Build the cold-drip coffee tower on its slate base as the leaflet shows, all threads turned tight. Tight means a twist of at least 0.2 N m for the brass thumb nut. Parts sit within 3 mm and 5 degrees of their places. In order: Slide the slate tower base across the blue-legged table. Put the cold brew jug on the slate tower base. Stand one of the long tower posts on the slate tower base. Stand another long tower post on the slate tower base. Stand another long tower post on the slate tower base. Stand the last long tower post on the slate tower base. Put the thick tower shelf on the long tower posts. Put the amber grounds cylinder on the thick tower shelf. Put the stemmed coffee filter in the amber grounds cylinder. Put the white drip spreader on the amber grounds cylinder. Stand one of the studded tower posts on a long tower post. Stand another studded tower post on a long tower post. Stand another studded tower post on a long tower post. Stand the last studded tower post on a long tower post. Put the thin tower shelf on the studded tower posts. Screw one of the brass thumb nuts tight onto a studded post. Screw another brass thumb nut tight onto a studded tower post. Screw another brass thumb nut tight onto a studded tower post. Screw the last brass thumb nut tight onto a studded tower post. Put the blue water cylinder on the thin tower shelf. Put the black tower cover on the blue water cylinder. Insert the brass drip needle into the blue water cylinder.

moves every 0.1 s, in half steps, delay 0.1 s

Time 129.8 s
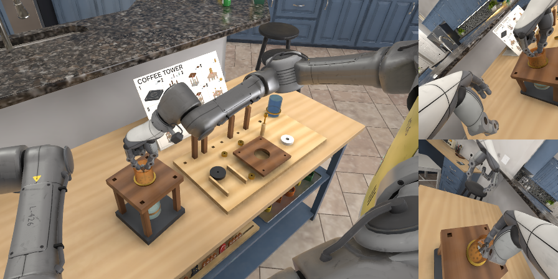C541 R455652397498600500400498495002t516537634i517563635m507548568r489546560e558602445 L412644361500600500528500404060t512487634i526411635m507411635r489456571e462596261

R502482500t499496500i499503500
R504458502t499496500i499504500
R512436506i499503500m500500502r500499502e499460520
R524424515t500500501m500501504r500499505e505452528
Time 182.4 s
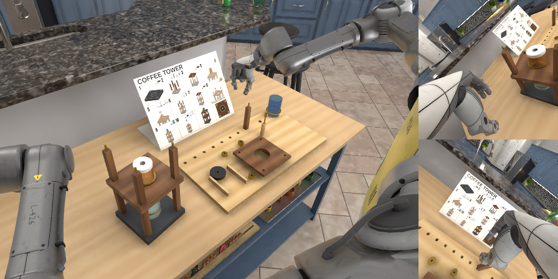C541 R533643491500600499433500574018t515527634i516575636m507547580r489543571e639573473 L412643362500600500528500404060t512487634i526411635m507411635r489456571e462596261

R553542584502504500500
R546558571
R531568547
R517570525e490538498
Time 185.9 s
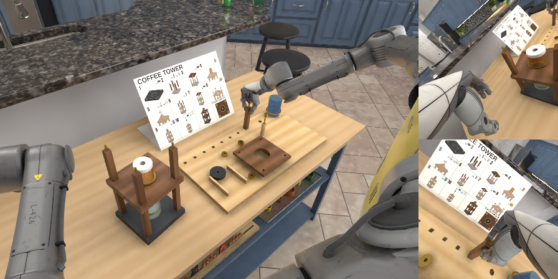C541 R543679508500600500434500575005t516534634i518563635m507547578r489544569e640592469 L412643362500600500528500404060t512487634i526411635m507411635r489456571e463596261

R500472498t501520494i502481493m500500497r500500497
R500446496t502519494m500500497r500500497
R494424490t502520493m500500497r500500497e502450512
R487416482t502520493m500500497r500501497e494446514
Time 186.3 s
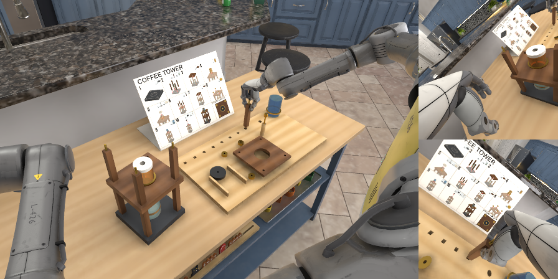C541 R543672508500600500434499575004t516534634i517563635m507547574r490544565e641585471 L412643362500600500528500404060t512487634i526411635m507411635r489456571e463596261

R471418469t502520493m500500497r500501497
R455428455t502519493m500500497
R440442438498496498500t501519493m500501497r500501498
R430452428t501519494
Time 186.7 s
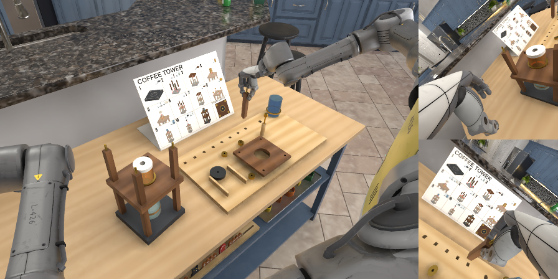C541 R536656501500600500434499575004t516535634i517563635m507547570r489545562e637579473 L412643362500600500528500404060t512487634i526411635m507411635r489456571e463596261

R424458422500496500500t501519494m500501498r499501499
R424460422500496500500t501519494r499501499e432518506
R425462420500496500500t501520493e422512506
R425462420500496500500t501520493
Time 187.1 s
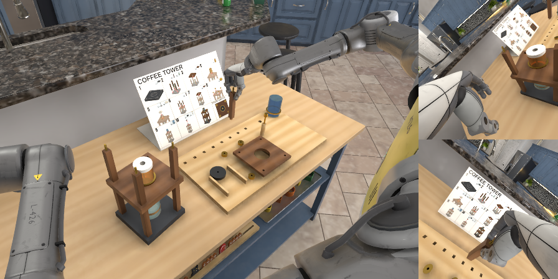C541 R520648485500600500432500573005t516534634i517563635m507549568r489546560e624582474 L412643362500600500528500404060t512487634i526411635m507411635r489456571e462596261

R424462422500496500500t501520493
R422460421500494500500t501520493
R425460420t501519493
R425462420500496500500t501519494e402506485
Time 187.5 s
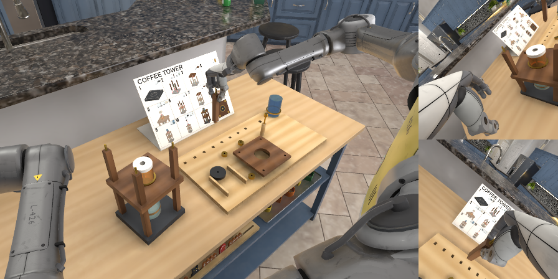C541 R503640468500600500429500571005t516534634i517563635m507549567r488546560e606585473 L412643362500600500528500404060t512487634i526411635m507411635r489456571e462596261

R424462422500496500500t501519494e401498481
R424460422500496500500t501519494e401496477
R424460422500496500500t501520494e401498471
R424462422500496500500t501520493e401496465
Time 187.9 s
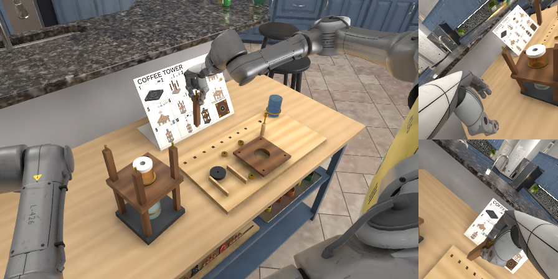C541 R487632452500600500428500569005t516534634i517563635m507549567r488546560e586585468 L412644362500600500528500404060t512487634i526411635m507411635r489456571e463596261

R426462422500496500500t501520493e403490461
R426462422500496500500t501519493i504481492e403488455
R426460422500496502500t501519494e408486451
R426464422500496502500t501519494e410484445
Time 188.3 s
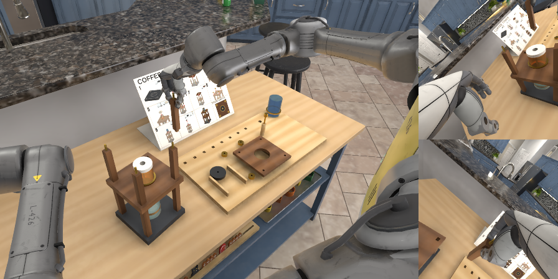C541 R470625436501600500426501567005t516535634i519563635m507549567r488546560e566582460 L412644362500600500528500404060t512487634i526411635m507411635r489456571e463596261

R428484424500496502500t501519494i501481492
R432508430500496502500t501519493
R455540453t502520493
R479562475t501520493
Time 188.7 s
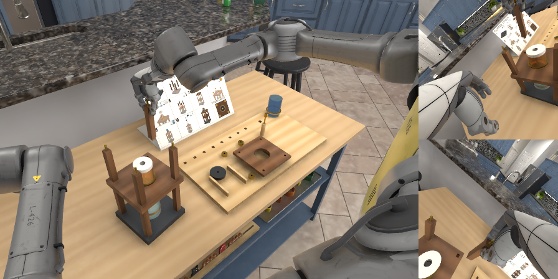C541 R455623420501600500424501565005t516534634i517562635m507548567r488546560e551583448 L412644361500600500528500404060t512487634i526411635m507411635r489456571e463596261

R496560494t501520493
R504544500t501520493e500522492
R506522502t501520493
Rt501520493
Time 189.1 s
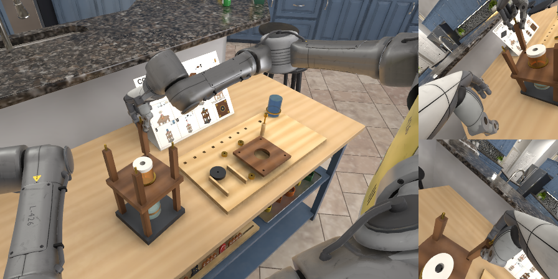C541 R453635418500600500424500565005t516534634i517562635m507548567r488546560e551588446 L412643362500600500528500404060t512487634i526411635m507411635r489456571e463596261

Rt501520493
Rt501520493
Rt501520493
Rt501520493
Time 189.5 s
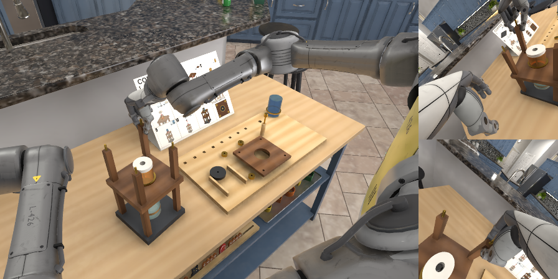C541 R453635418500600500424500565005t516534634i517562635m507548567r488546560e551588446 L412644361500600500528500404060t512487634i526411635m507411635r489456571e463596261

R506498502t501520493
R506498504t501520493
R506498504t501520493
Rt501520493
Rt501520493
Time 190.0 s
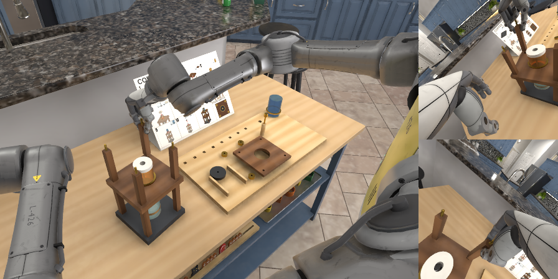C541 R453635419500600500424500565005t516534634i517562635m507548567r488546560e552588447 L412644361500600500528500404060t512487634i526411635m507411635r489456571e463596261

Rt501520493
Rt501520493
Rt501520493
Rt501520493
Rt501520493
Rt501520493
Rt501520493
Rt501520493
R504500500t501520493
R504504500500504500500t501520493
R502508500502506502500t501520493
R502508500502506502500t501520493
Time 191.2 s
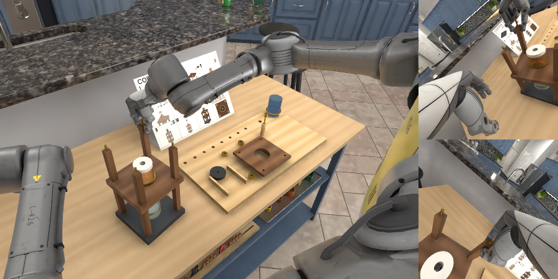C541 R453636419499600500425499567005t516534634i517562635m507548567r488546560e552589446 L412644361500600500528500404060t512487634i526411635m507411635r489456571e463596261

R504508500t501520493
R504510500t501520493
R504510500t501520493
R502508500t501520493
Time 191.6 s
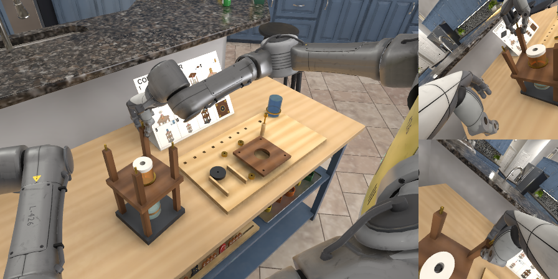C541 R453639419499600501426499568005t516534634i517562635m507548567r488546560e552590445 L412644361500600500528500404060t512487634i526411635m507411635r489456571e463596261

R502508500t501520493
R504506500t501520493
Rt501520493
Rt501519493
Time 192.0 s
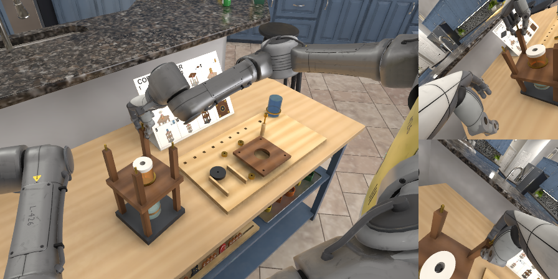C541 R453639419499600501426499568005t516534633i517563635m507548567r488546560e552591445 L412643361500600500528500404060t512487634i526411635m507411635r489456571e463596261

Rt501519493
Rt501517495i503484494
R504500500t500507499i501493498
R504496500t500500501i500501500
Rt500500499
Rt500500499i500501500
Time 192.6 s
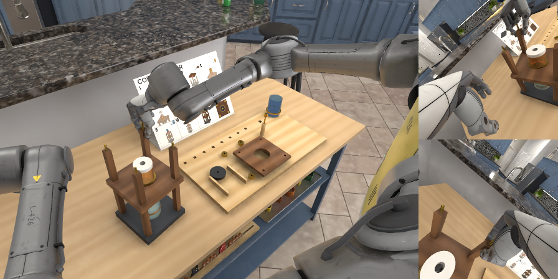C541 R453639419499600501426499568007t516533634i517565635m507548567r488546560e552591445 L412644361500600500528500404060t512487634i526411635m507411635r489456571e463596261

R504496500t500499499
R504494500t500498500i500502500
R504478500t499494500i499508499m500500502r500499502
R504456500i499508500m500499505r500499506
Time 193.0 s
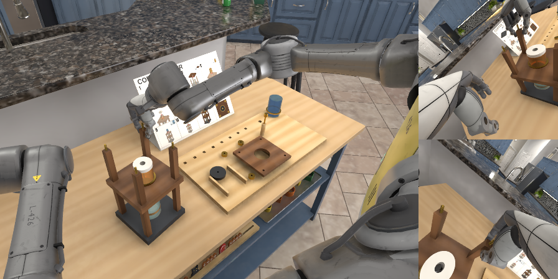C541 R453638419499600501426499568012t515530634i517567635m507548568r488546561e552590445 L412644361500600500528500404060t512487634i526411635m507411635r489456571e463596261

R512436506t499497500m499499508r501497507e498464512
R526428513i500503501m499500505r501498507e511460524
R549450528t499497500i500505500m500500502r500499505e531480535
R573488538498502500500t499493501i500508500m500500502r500500503e553498546
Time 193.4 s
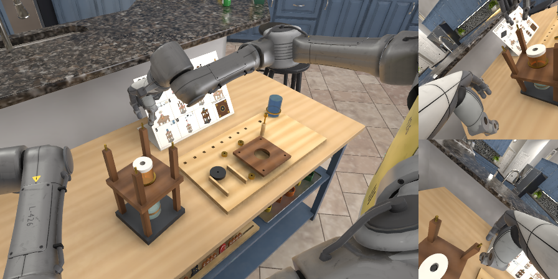C541 R460625422499600501426498568020t514525634i516576635m507547575r489543570e555584451 L412644361500600500528500404060t512487634i526411635m507411635r489456571e463596261

R587524547498504498500t499490501i500510500r500500502
R588542549500504498500t498489500i500511500m500500505
R586550549500504498500t498489500i500511500
R587552547i500507500m500500503
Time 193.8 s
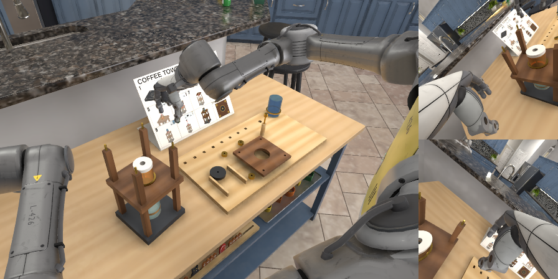C541 R476633431499600501428499570038t512513634i516589636m507547579r489543571e571589461 L412643362500600500528500404060t512487634i526411635m507411635r489456571e463596261

R589550547498504498500
R588550549e589514533
R588550549500502500500
R588550549500502498500
